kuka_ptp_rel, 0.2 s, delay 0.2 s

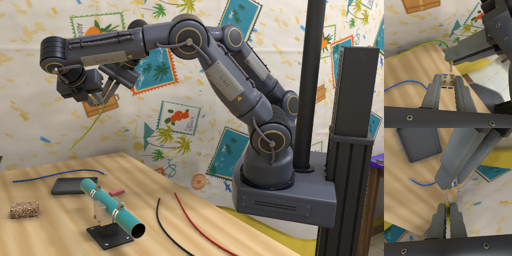R joints -52 61 0 43 -36 70 -49, 553 225 250, 53 6 -85, 81 25 52, 6. L joints 15 36 -10 56 37 98 87, 551 278 250, 4 -80 -60, -95 -22 22, 19. Torso joints 449. Camera -33 1204 432, 29 -93 -23, -95 -31 3

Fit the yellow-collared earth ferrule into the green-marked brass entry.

R: PTP_REL {A1 -0.44, A2 0.78, A3 -0.15, A4 -1.15, A5 -0.22, A6 0.73, A7 -0.09}
R: GRIP(0.0)
L: GRIP(0.1)
